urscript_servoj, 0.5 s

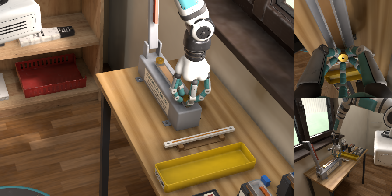R joints 26 63 88 0 29 60, 565 -251 112, -1 0 -100, 8 -100 0, 34, tips 0 -25 146, 23 -8 146, 15 20 146, -15 20 146, -24 -8 147. Torso joints 857. Base. Camera -294 -1063 1051, 50 59 -63, 80 -60 7
servoj([0.4612, 1.1032, 1.5286, -0.0060, 0.5135, 1.0395])
rq_move(201)
set_thumb([0.000, -0.025, 0.146])
set_index([0.023, -0.008, 0.146])
set_middle([0.015, 0.020, 0.146])
set_ring([-0.015, 0.020, 0.146])
set_little([-0.024, -0.008, 0.147])
set_torso([0.857])
set_base([0.000, 0.000, 0.0000])

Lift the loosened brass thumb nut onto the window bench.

servoj([0.4600, 1.1011, 1.5314, -0.0082, 0.5116, 2.0622])
rq_move(216)
set_thumb([0.000, -0.020, 0.146])
set_index([0.019, -0.007, 0.146])
set_middle([0.013, 0.016, 0.146])
set_ring([-0.012, 0.016, 0.146])
set_little([-0.019, -0.005, 0.147])
